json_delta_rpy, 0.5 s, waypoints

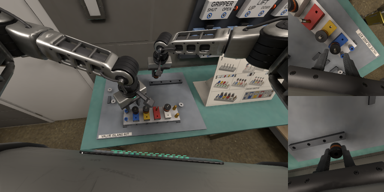R 528 -41 923, 21 3 -98, -15 99 0, 30. L 301 65 941, 0 0 -100, -66 75 0, 41. Base. Head 4 57. Camera 110 5 1329, 54 4 -84, 7 -100 0

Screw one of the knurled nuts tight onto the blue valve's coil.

{"right": {"position": {"x": -147.1, "y": -17.3, "z": 41.9}, "rotation": {"roll": 0.0, "pitch": 0.5, "yaw": 0.0}, "grip": 0.18}, "left": {"position": {"x": 59.4, "y": 109.1, "z": -8.2}, "rotation": {"roll": -0.3, "pitch": 0.0, "yaw": 46.0}}, "base": {"forward": -0.1, "left": 0.0, "turn_left": 0.0}}
